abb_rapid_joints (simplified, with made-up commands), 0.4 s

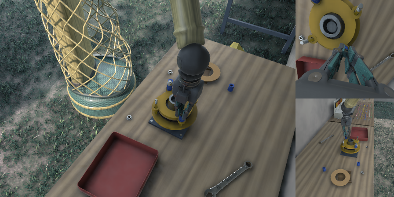R joints 117 26 -36 78 -147 43 -134, 657 -778 151, 0 0 -100, 94 -35 0, 13. Torso joints 768. Camera 626 -1288 815, -12 63 -77, 98 18 0
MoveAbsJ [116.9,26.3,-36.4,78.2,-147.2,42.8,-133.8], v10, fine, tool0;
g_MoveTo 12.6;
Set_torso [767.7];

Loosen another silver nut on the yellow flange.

MoveAbsJ [116.8,26.4,-36.4,78.0,-147.2,43.1,-133.9], v10, fine, tool0;
g_MoveTo 24.7;
